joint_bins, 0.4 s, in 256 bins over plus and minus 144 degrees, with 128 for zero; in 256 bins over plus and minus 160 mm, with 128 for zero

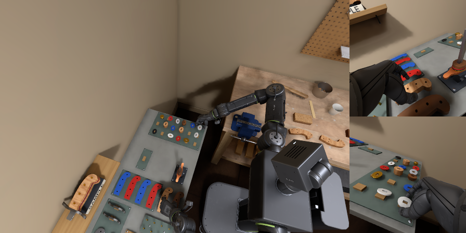R joints 91 101 -121 121 60 -20 53, 403 -369 8, 11 41 -90, 98 -17 4, 16, tips 12 19 104, 13 58 106, 5 36 62, -8 34 55, -18 33 50. L joints 107 58 -124 128 42 -37 96, 474 122 83, 0 -40 -92, -99 12 -5, 24, tips 13 -14 104, 13 -64 106, 6 -36 62, -8 -34 55, -18 -33 50. Torso joints 741. Base. Camera 409 237 1122, 14 -50 -86, -97 -25 -1

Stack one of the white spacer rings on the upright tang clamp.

128 128 128 128 128 128 128 0 129 139 125 130 118 125 128 128 126 128 128 126 128 128 126 128 128 128 128 128 128 128 75 128 128 128 128 128 128 128 128 128 128 128 128 128 128 128 128 128 128 128
